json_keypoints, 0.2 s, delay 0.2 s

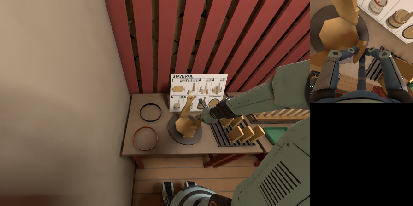R 404 -93 137, 38 3 -93, 3 -100 -2, 9, tips 0 -17 146, 10 6 144, -8 6 144. Base. Camera 51 209 700, 65 -1 -76, -2 -100 0
{"arm": {"points": [358.3, -96.8, 247.8, 403.2, -78.7, 137.1, 404.0, -108.0, 136.5], "thumb": [0.0, -17.2, 146.3], "index": [9.5, 5.8, 143.7], "middle": [-7.6, 6.0, 144.2]}, "base": [0.0, 0.0, 0.000]}

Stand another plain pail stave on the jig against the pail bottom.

{"arm": {"points": [358.3, -97.0, 245.9, 403.4, -83.4, 135.1, 403.9, -103.4, 134.7], "thumb": [0.0, -7.2, 141.3], "index": [9.5, 2.8, 142.7], "middle": [-8.5, -0.1, 142.1]}, "base": [0.1, 0.0, 0.000]}
